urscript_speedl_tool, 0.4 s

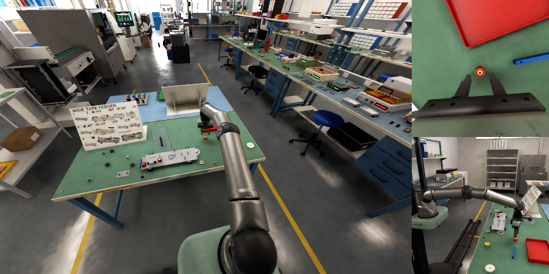R -2 705 771, 0 100 0, 100 0 -4, 43. Base. Camera 1565, 0 70 72, 100 0 0

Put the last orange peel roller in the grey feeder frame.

speedl(in_tool([-0.001, -0.004, 0.094, 0.00, 0.00, 0.00]), a=5)
rq_move(156)
set_base([0.000, 0.000, 0.000])
